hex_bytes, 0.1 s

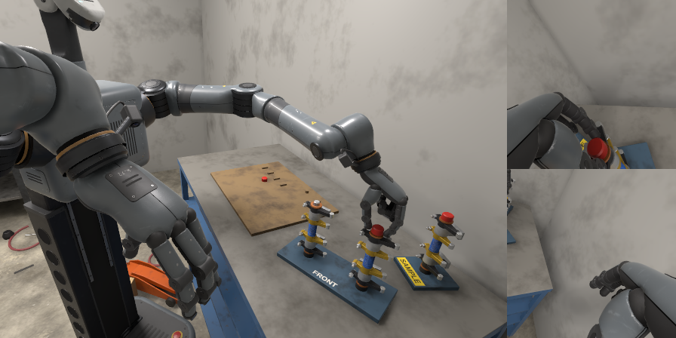R -96 255 249, 0 100 0, 90 0 -44, 96, tips 17 -13 122, 29 106 123, 6 107 125, -18 107 121. L 295 385 507, -9 99 -12, -91 -4 41, 12, tips 16 -28 123, 25 -68 126, 6 -45 65, -14 -43 58. Base. Camera 586, 1 44 90, 100 -3 0

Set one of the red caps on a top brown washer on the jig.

800800800800800800000800800800800800800800800800800800800800800800800800800C4E8078248008077EA7FA8008008277FF80D81F800800800
